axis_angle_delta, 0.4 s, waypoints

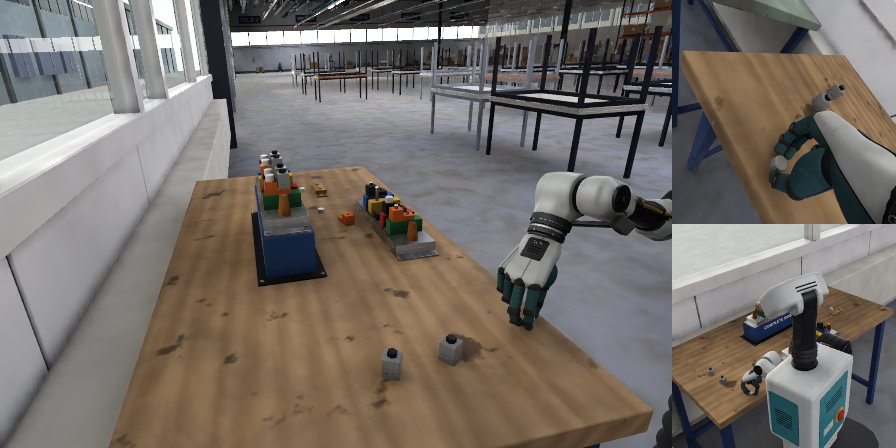R 450 -229 896, 0 0 -100, 94 35 0, 22, tips 15 29 125, 24 66 125, 6 66 125, -10 40 66, -21 39 60. Base. Camera 978 214 1327, -34 -86 -37, -92 38 -4

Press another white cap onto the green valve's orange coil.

position: 0.0 0.0 0.0; gripper: 0.0; thumb: 0.0 0.4 -0.1; index: 0.0 -0.9 0.0; middle: 0.0 -0.8 0.0; ring: 0.0 0.1 -0.1; little: 0.0 0.0 0.0
base: 0.0 0.0 0.0
